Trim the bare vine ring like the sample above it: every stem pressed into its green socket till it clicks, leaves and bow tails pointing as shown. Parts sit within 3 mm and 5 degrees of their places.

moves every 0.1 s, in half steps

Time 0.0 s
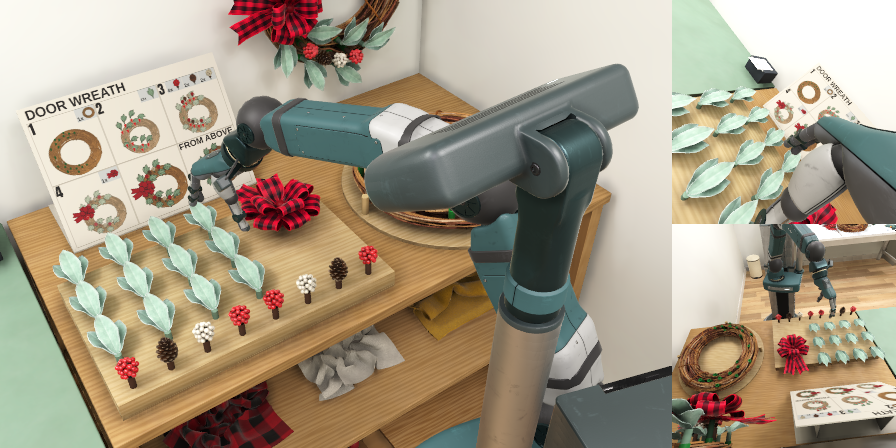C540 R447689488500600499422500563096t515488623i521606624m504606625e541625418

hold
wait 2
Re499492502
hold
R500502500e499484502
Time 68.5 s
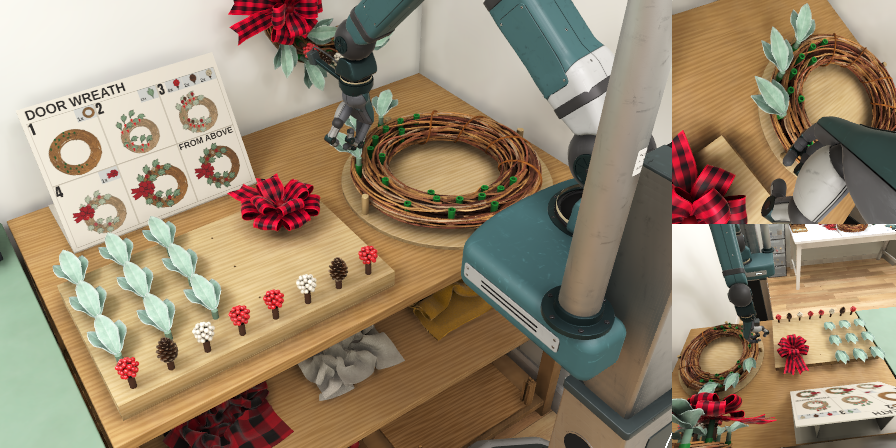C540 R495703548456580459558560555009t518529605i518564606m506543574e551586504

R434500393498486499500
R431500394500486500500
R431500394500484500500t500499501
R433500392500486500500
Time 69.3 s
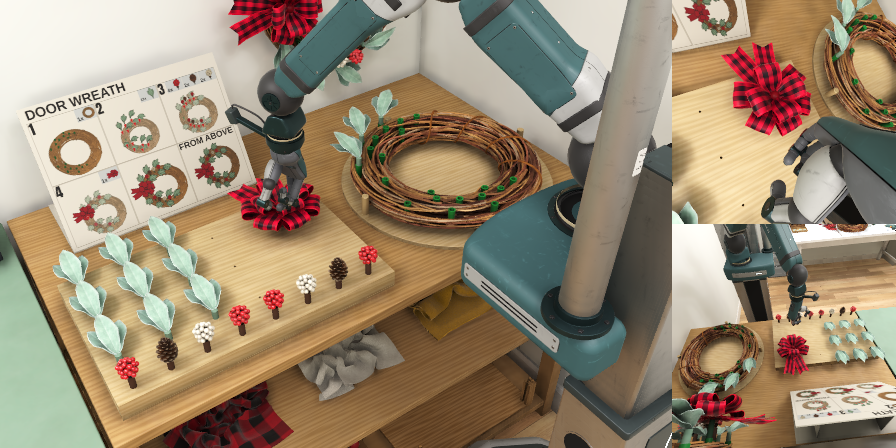C540 R466703500466580450545560566013t517527606i517567608m506543574e536585482

R431500394500486500500
R433500395500486500500
R435502399500486500500
R441510408500486500500
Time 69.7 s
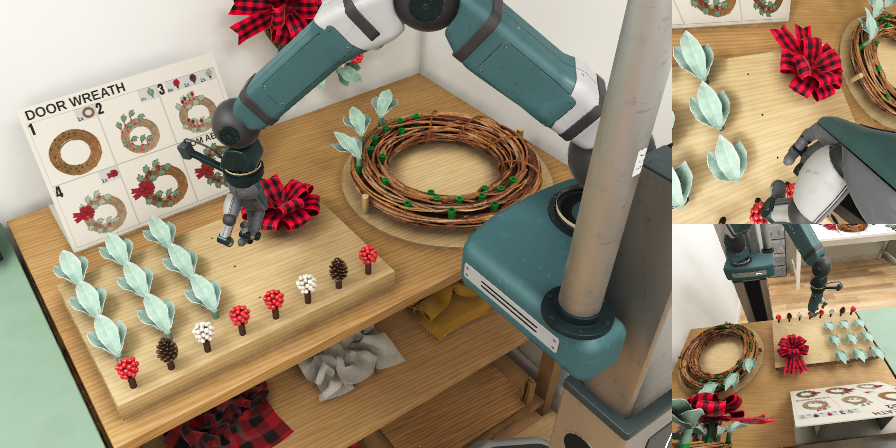C540 R451704477472580447538560570013t517527606i517567608m506543574e529590471

R452536426500490500500
R467560447499494502500
R483560473500496503500
R495548494
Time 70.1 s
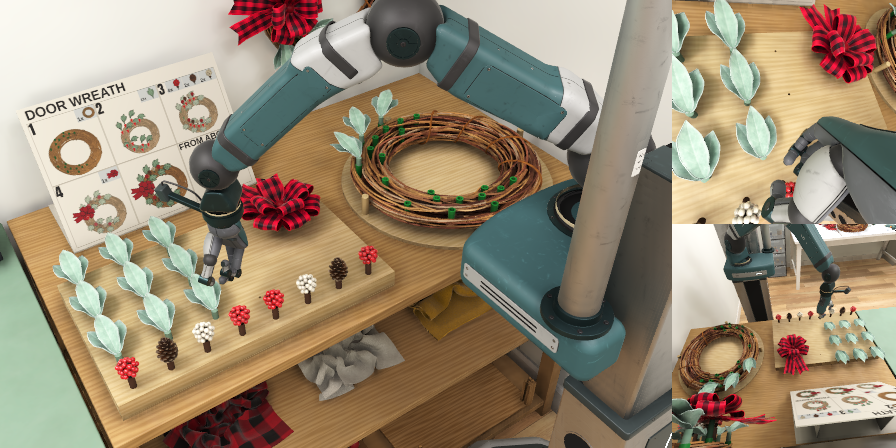C540 R445715467474580446535560572013t517527606i517567608m506543574e521599466

R500526500
hold
hold
hold
Rt501502504
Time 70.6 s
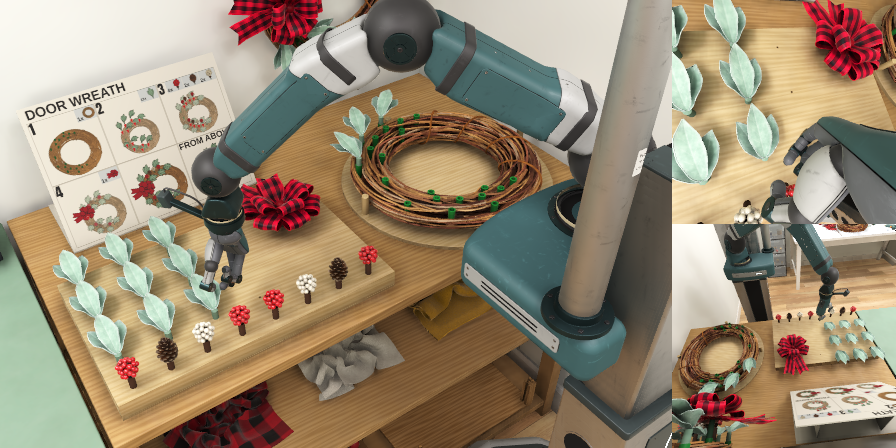C540 R445717467474580446535560572013t517527606i517567608m506543574e520601466

Rt501515504
Rt501515504
Rt500512503
Rt500505503
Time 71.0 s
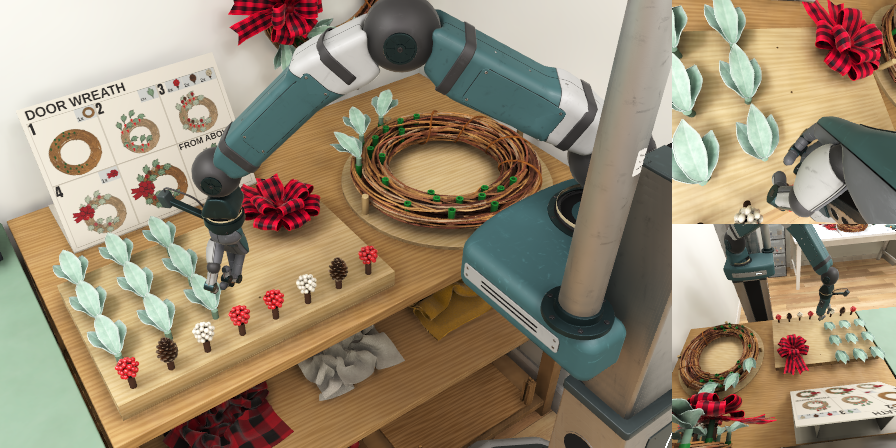C540 R445717467474580446535560572000t518541611i517567608m506543574e520601466

Rt499501504
Rt499499504
Rt499498504
Rt499497504
Rt500497503
Rt500497503
Rt500498503
R500504500t499498502
R500524500t499498502
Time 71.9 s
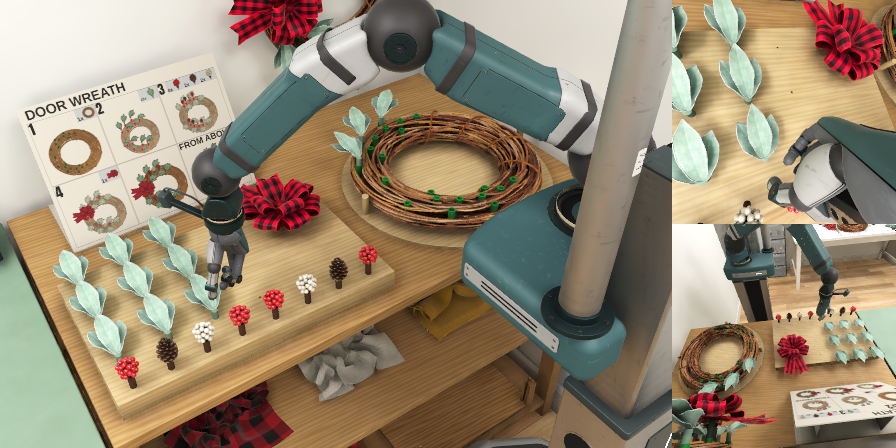C540 R445717467474580446535560572003t517537621i517567608m506543574e520601466

R502544501t499498502
R500552503t500498502
R499548502t500498501
R494534501t500498501
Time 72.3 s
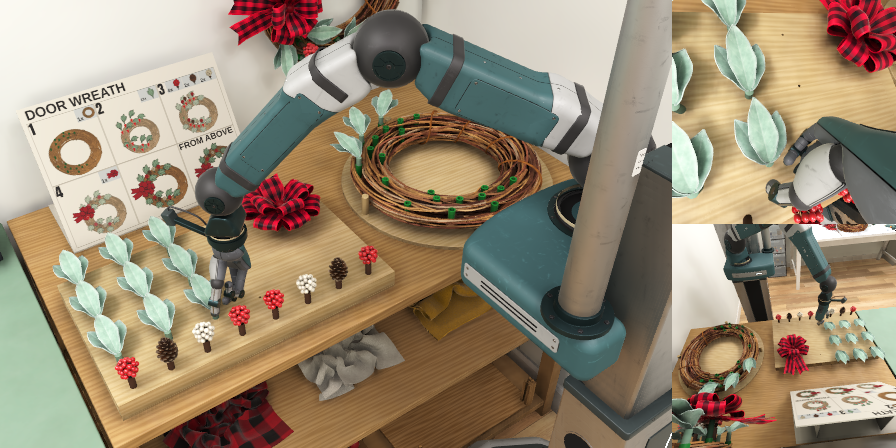C540 R445728468474580446535560572006t516534623i517567608m506543574e516608467

R490518503t499498501
R485508504
R482502502t500499501
R490500500
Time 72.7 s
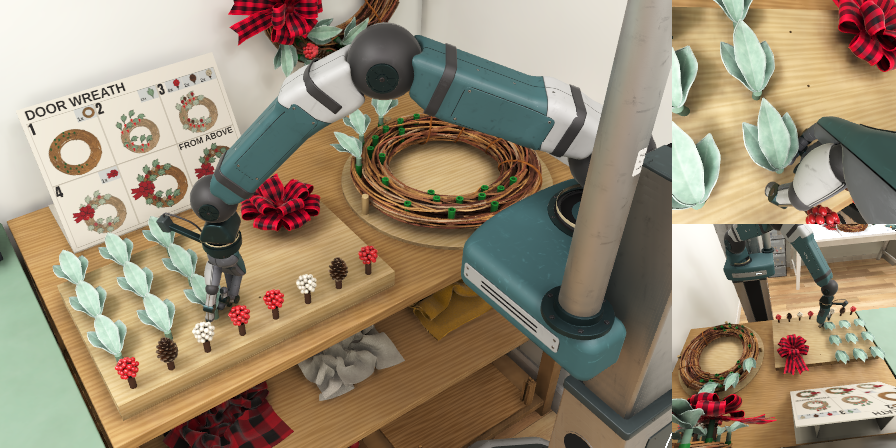C540 R442730468474580446535560572008t515532624i517567608m506543574e514612467

hold
R500498500
hold
Rt500481500
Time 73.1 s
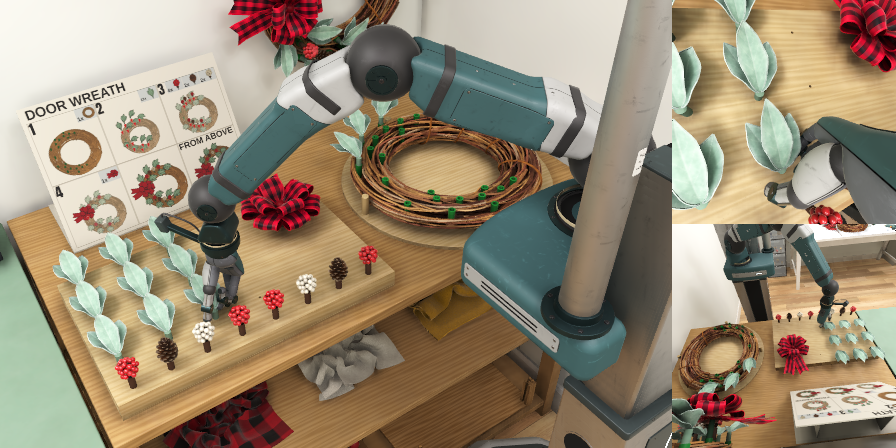C540 R441730468474580446535560572008t515531625i517567608m506543574e514612467

Rt500496500
Rt501516497
Rt502528495
Rt502523495
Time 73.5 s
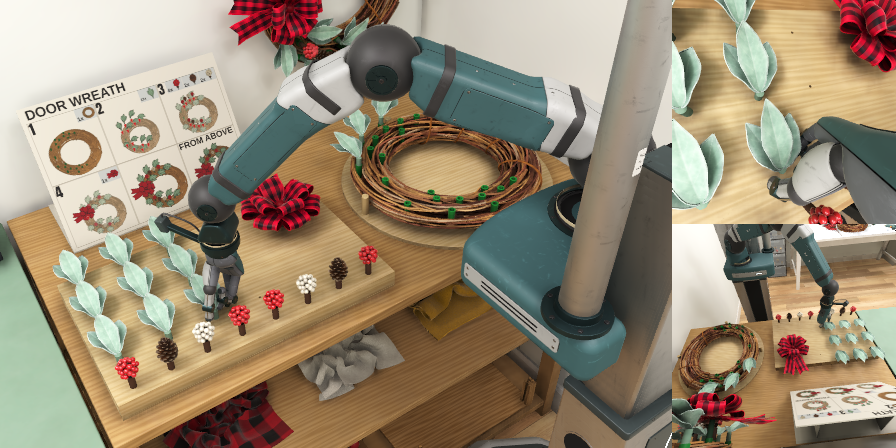C540 R441730468474580446535560572000t516543622i517567608m506543574e514612467

hold
Rt501509496
Rt502511495
Rt502511495
Rt502512494
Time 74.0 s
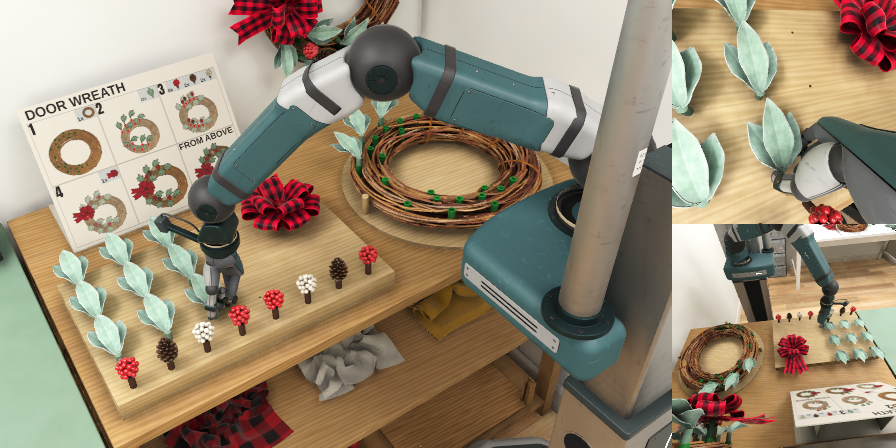C540 R441730468474580446535560572000t516547621i517568607m506543574e514612467

R500500503
hold
R500500503500502500500
hold
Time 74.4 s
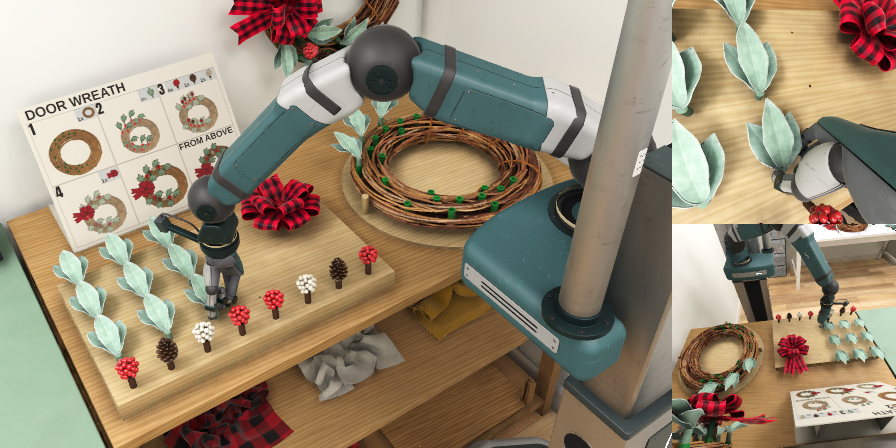C540 R441730468473580446535560572000t516548621i517568607m506543574e514612467

hold
R499494502
R500484500
R500470500
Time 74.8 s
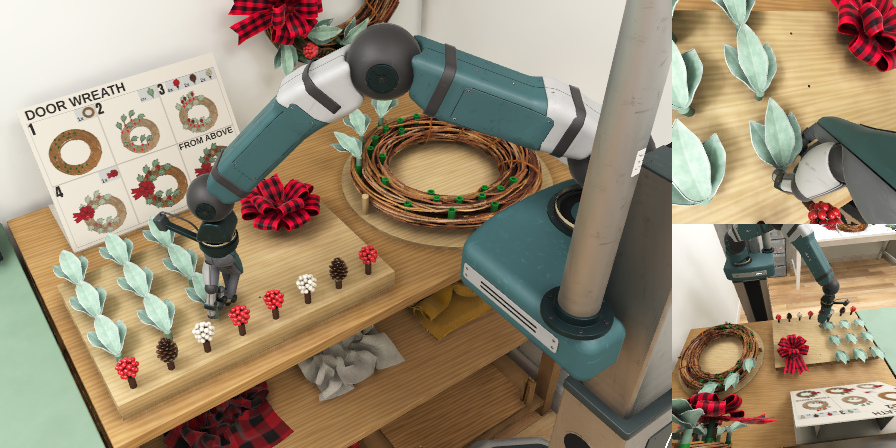C540 R441728468474580446535560572000t516549620i517570608m506543574e515611467

R499458502
R500458500t502503499
R501460498t502505497
R500446497
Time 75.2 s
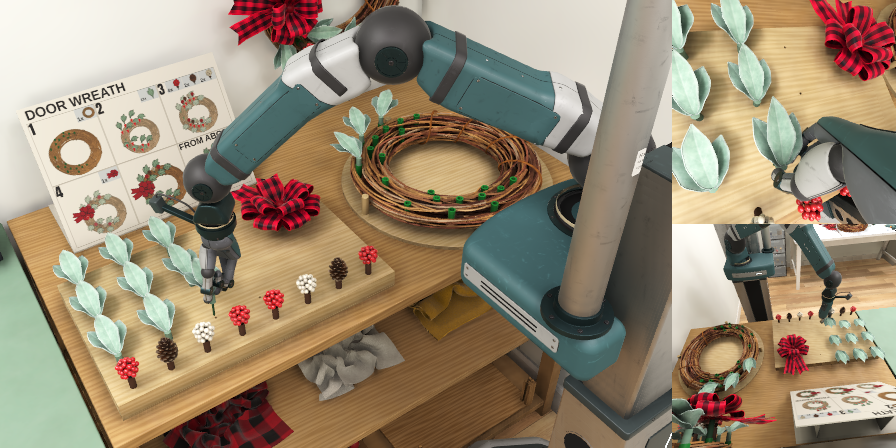C540 R441719468473580446535560572000t517549620i517570608m506543574e517606466

R502428501t501504497
R509414511500504500500
R520414527500508500500t502506497
R535434550500516497500
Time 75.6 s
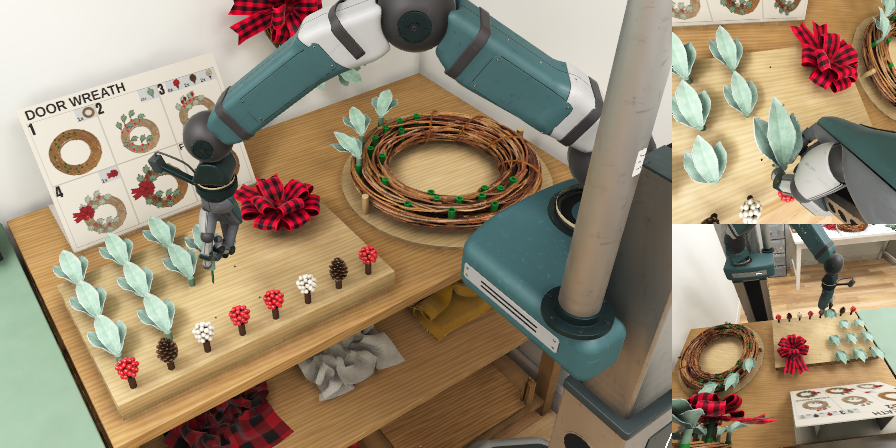C540 R444701472470580447538560570000t518548620i517570608m506543574e524595467

R549458572500526497500
R559480585500532500500
R566494593500534500500
R568500596500536500500
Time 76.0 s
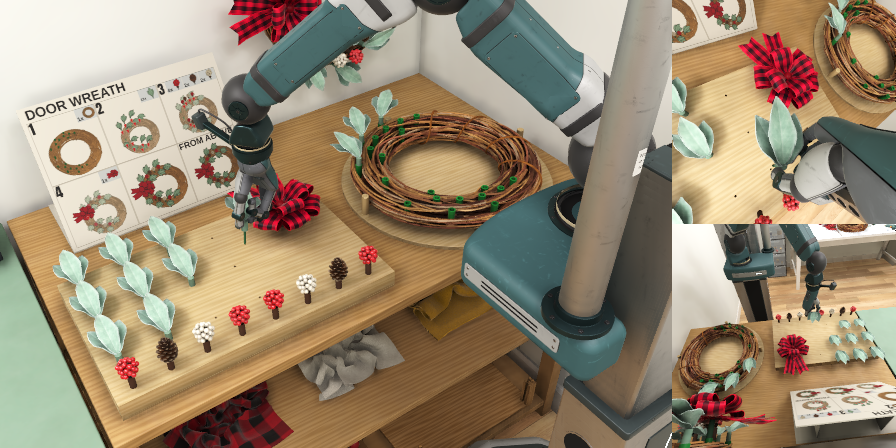C540 R457697491459580456554560558000t518548620i517570608m506543574e533586474

R570502600498536499500
R572500602498536499500
R571500603500538500500
R570500600500538500500
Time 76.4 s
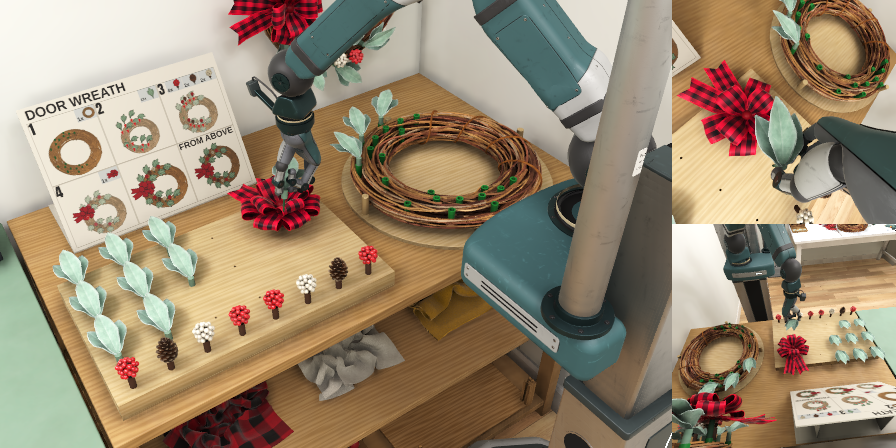C540 R472697514448580470569560541000t518548620i517570608m506543574e541581483

R569500599500538500500
R569500599498538499500
R570500600498538499500
R570500600500536500500
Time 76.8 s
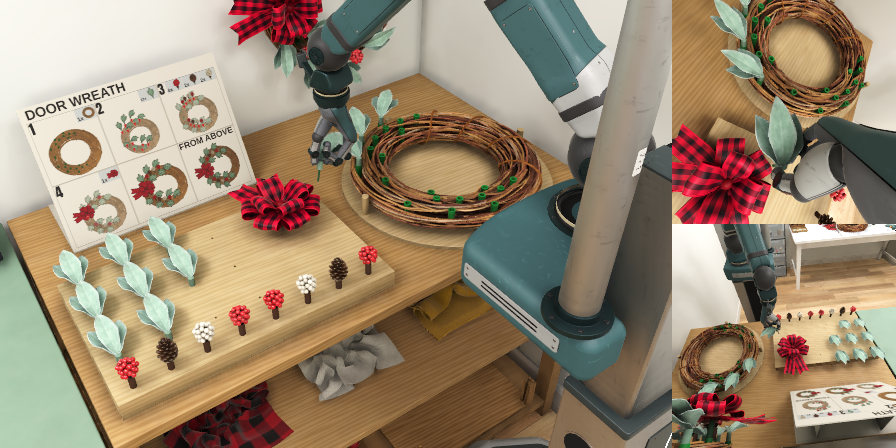C540 R488697537442580485578560519000t518548620i517570608m506543574e548580492

R569500599500536500500
R568500601500538500500
R568500601500538500500
R569502602500538500500
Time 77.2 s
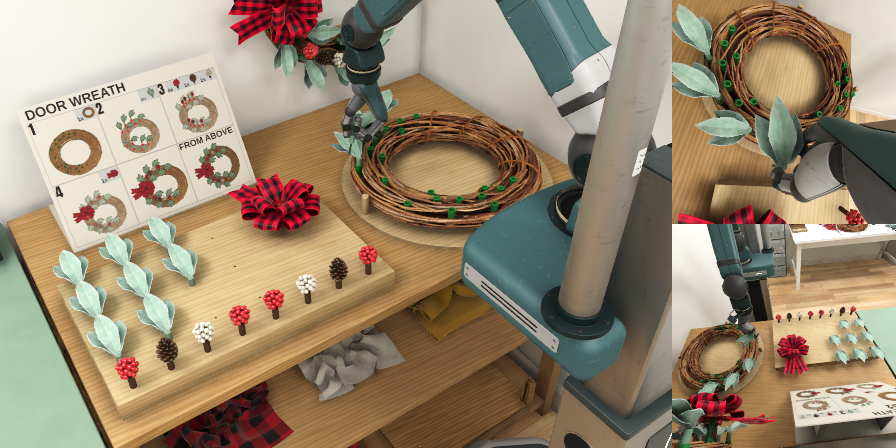C540 R503697560440580502580560497000t518548620i517570608m506543574e555582501

R568500601500538500500
R568500601500538500500
R566500600502538501500
R566500600502538501500
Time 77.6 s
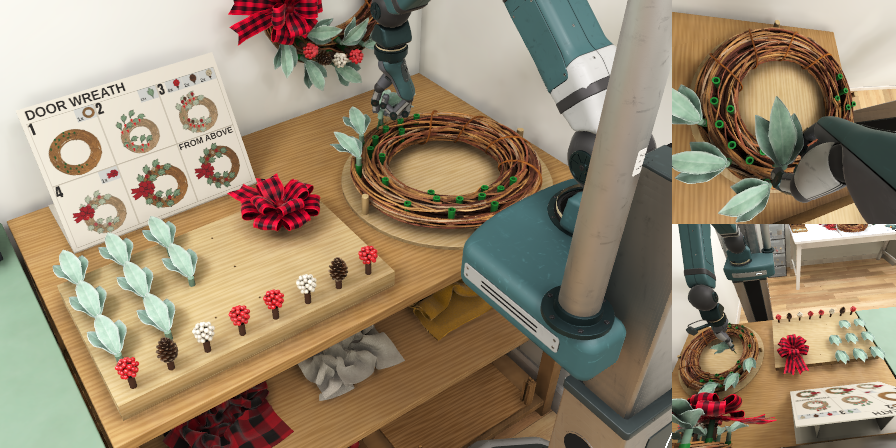C540 R518697582443580519576560474000t518548620i517570608m506543574e561587512

R566500600500538500500
R568500601500538500500
R566502600502538501500
R562502592502534501500
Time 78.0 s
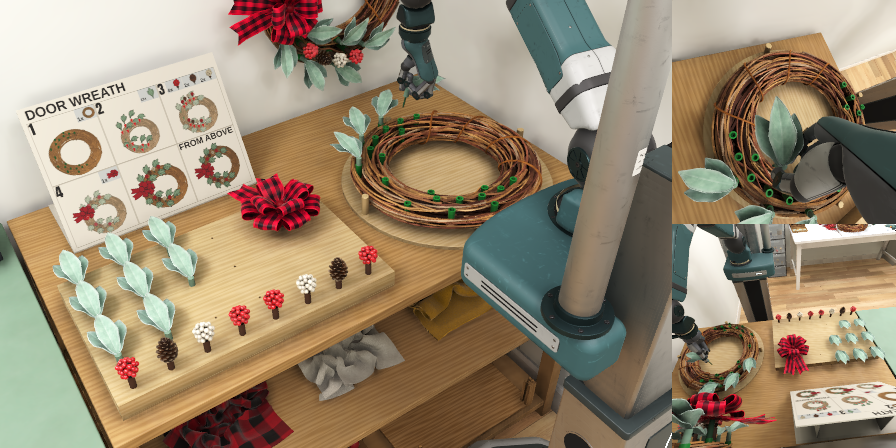C540 R532697603450580533567560456000t518548620i517570608m506543574e566596523

R555506584502532501500
R546526570502526501500
R534548552500520500500
R519552528
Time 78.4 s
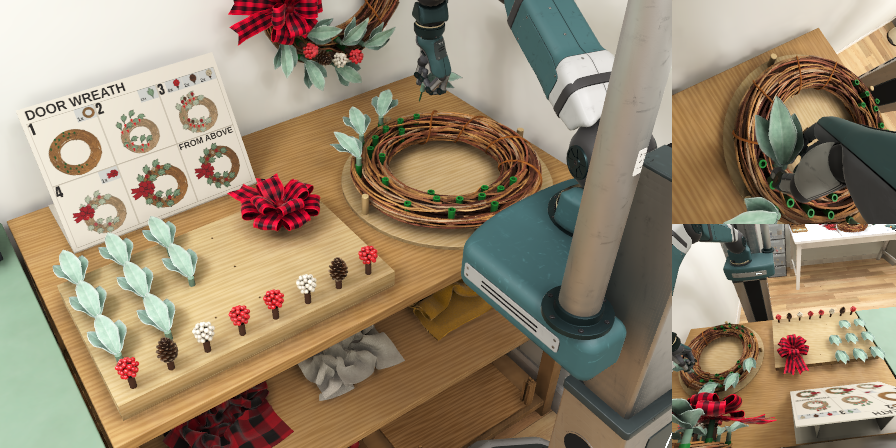C540 R543704619458580542556559443000t518548620i517570608m506543574e570609532

R506544509502504501500
R500524500
hold
hold
R500500500
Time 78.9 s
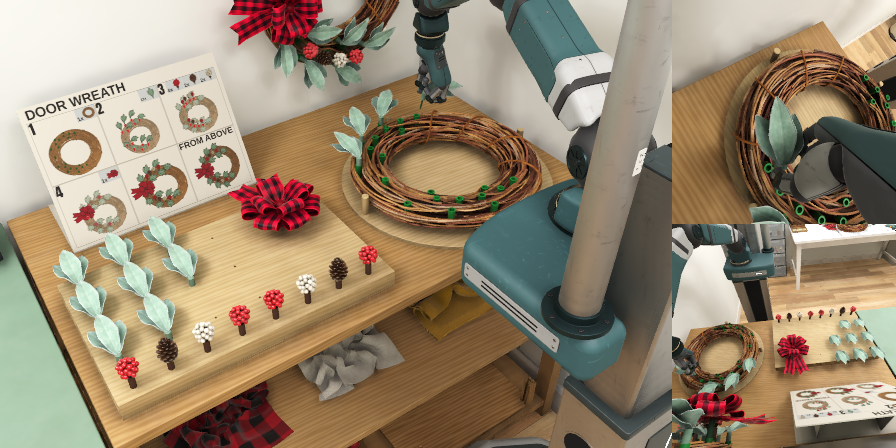C540 R543709620458580543556560443000t518548620i517570608m506543574e570612534

R500502500500498500500
R495510504500488500500
R491518506500480500500
R492522504500484500500
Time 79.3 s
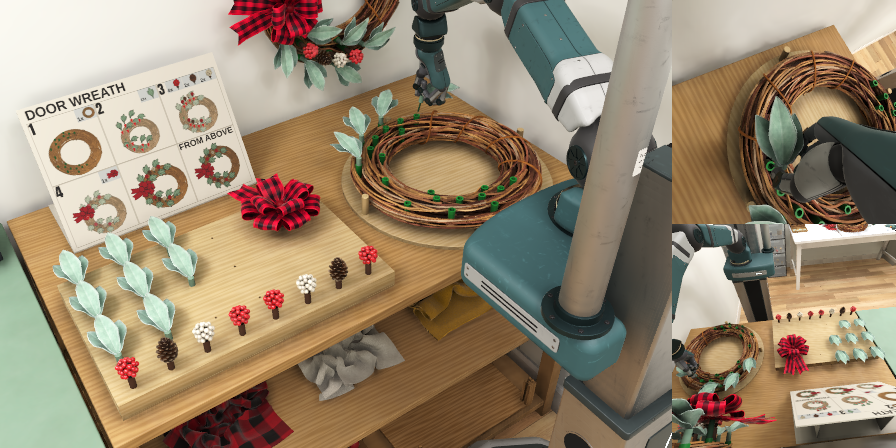C540 R542711620454580539561560448000t518548620i517570608m506543574e569615535

R495522504502492501500
R496522502
R496520502
R494520501500500500500
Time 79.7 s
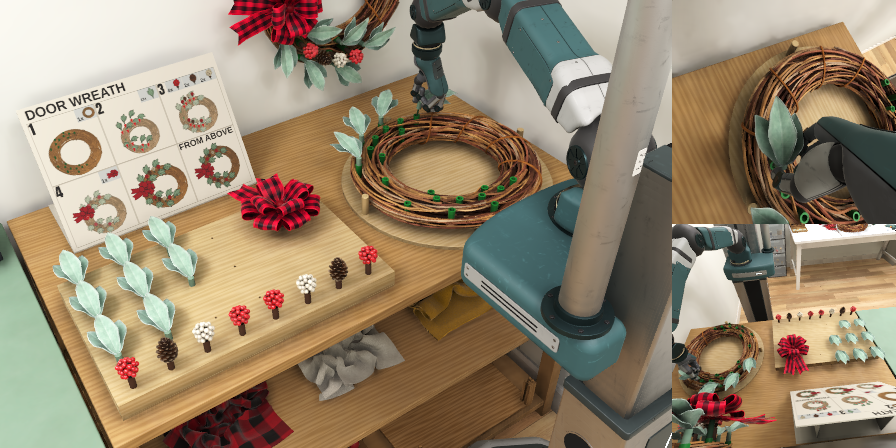C540 R541716621453580538562560450000t518548620i517570608m506543574e569618536

R492520501
R490522503
R492520504
R496512502t499505499
